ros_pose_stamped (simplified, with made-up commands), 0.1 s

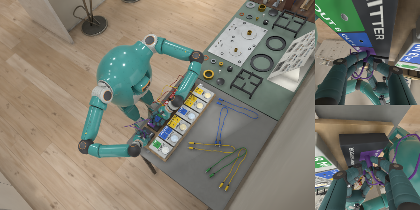R 344 -237 50, -36 61 -70, -93 -25 26, 0, tips 0 -8 144, 12 13 147, -12 4 145. L 344 -142 51, -38 -66 -65, 92 -33 -20, 2, tips 0 8 143, 12 -9 146, -12 -13 147. Base. Camera 920 -509 1475, -39 30 -87, 77 62 -13
right_pose: {position: {x: 0.3444, y: -0.2371, z: 0.0496}, orientation: {x: -0.702, y: 0.599, z: 0.365, w: 0.125}}
right_gripper: {position: 0.0000}
right_thumb: {thumb_x: 0.0000, thumb_y: -0.0077, thumb_z: 0.1438}
right_index: {index_x: 0.0115, index_y: 0.0134, index_z: 0.1474}
right_middle: {middle_x: -0.0115, middle_y: 0.0040, middle_z: 0.1450}
left_pose: {position: {x: 0.3440, y: -0.1420, z: 0.0510}, orientation: {x: 0.718, y: 0.556, z: -0.388, w: 0.158}}
left_gripper: {position: 0.0021}
left_thumb: {thumb_x: 0.0000, thumb_y: 0.0080, thumb_z: 0.1431}
left_index: {index_x: 0.0115, index_y: -0.0093, index_z: 0.1460}
left_middle: {middle_x: -0.0115, middle_y: -0.0130, middle_z: 0.1465}
base: {forward: 0.0000, left: 0.0000, turn_left: 0.000}

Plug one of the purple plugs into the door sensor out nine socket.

right_pose: {position: {x: 0.3434, y: -0.2374, z: 0.0427}, orientation: {x: -0.702, y: 0.599, z: 0.365, w: 0.124}}
right_thumb: {thumb_x: 0.0000, thumb_y: 0.0052, thumb_z: 0.1377}
right_index: {index_x: 0.0115, index_y: -0.0041, index_z: 0.1406}
right_middle: {middle_x: -0.0115, middle_y: -0.0041, middle_z: 0.1414}
left_pose: {position: {x: 0.3439, y: -0.1426, z: 0.0428}, orientation: {x: 0.720, y: 0.557, z: -0.384, w: 0.155}}
left_gripper: {position: 0.0000}
left_thumb: {thumb_x: 0.0000, thumb_y: -0.0045, thumb_z: 0.1365}
left_index: {index_x: 0.0115, index_y: 0.0029, index_z: 0.1408}
left_middle: {middle_x: -0.0115, middle_y: 0.0015, middle_z: 0.1407}
base: {forward: -0.0001, left: -0.0001, turn_left: 0.000}
